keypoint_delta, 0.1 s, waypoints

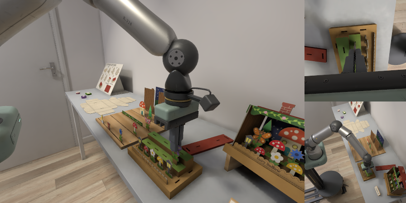R 61 226 322, 0 100 0, -80 0 -60, 2. Base. Camera 315, 0 30 95, 100 1 0

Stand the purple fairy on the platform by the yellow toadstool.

R500512499495499499503499504 B500500500
